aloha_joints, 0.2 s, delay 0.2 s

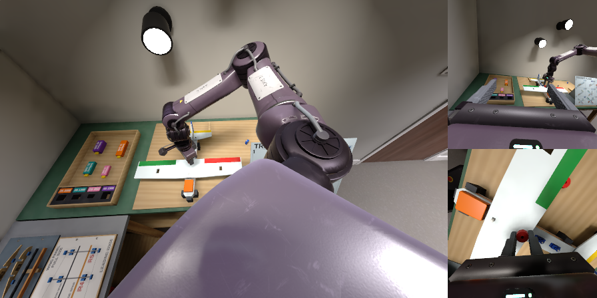R joints 92 49 -121 99 -61 -3 -115, 453 -257 100, 0 0 -100, 96 -27 0, 24. L joints -33 67 44 93 -60 61 -136, 449 398 402, 48 -88 -7, -87 -48 11, 110. Torso joints 828. Base. Head -53 55. Camera 98 -57 728, 34 -46 -82, -80 -60 0
[-0.575, 1.164, 0.774, 1.625, -1.041, 1.061, -2.375, 1.00, 1.605, 0.854, -2.109, 1.732, -1.061, -0.060, -2.012, 0.22, 0.828, 0.000, 0.000, 0.000, -0.930, 0.958]

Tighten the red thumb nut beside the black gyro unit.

[-0.574, 1.164, 0.781, 1.627, -1.045, 1.060, -2.370, 1.00, 1.535, 0.884, -1.998, 1.729, -1.122, -0.097, -1.166, 0.10, 0.825, 0.000, 0.000, 0.000, -0.929, 0.958]
